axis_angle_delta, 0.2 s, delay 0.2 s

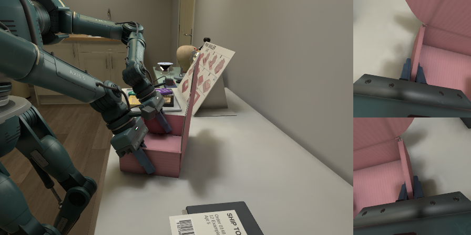R 531 -138 824, 52 0 -86, 0 -100 0, 9. L 533 92 830, 55 1 -84, 1 -100 0, 9. Base. Camera 667 -641 1179, -13 91 -39, 99 16 3

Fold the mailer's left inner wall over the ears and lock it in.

right position: 0.1 0.1 -0.2; rotation: -0.07 -0.99 0.14 1.2; gripper: 0.8
left position: -0.1 0.1 -2.6; rotation: 0.78 0.58 0.23 1.9; gripper: 2.5
base: 0.0 0.0 0.0
